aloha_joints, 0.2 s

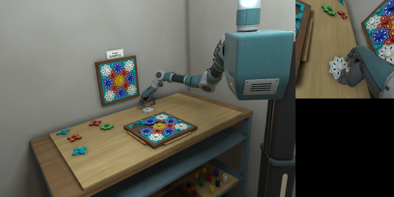R joints 10 48 15 67 65 -66 -42, 501 -544 43, 0 0 -100, 98 20 0, 17, tips 17 25 106, 17 69 108, 6 43 74, -10 40 66, -21 39 60. Torso joints 828. Base. Camera 292 830 580, 14 -93 -33, -99 -12 -8
[0.183, 0.831, 0.265, 1.177, 1.129, -1.152, -0.740, 0.17, 0.017, 0.025, 0.106, 0.017, 0.069, 0.108, 0.006, 0.043, 0.074, -0.010, 0.040, 0.066, -0.021, 0.039, 0.060, 0.828, 0.000, 0.000, 0.000]

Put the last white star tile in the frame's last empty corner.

[0.187, 0.812, 0.254, 1.145, 1.126, -1.124, -0.767, 0.14, 0.018, 0.028, 0.106, 0.018, 0.066, 0.108, 0.006, 0.044, 0.073, -0.010, 0.040, 0.066, -0.021, 0.039, 0.059, 0.828, 0.000, 0.000, 0.000]
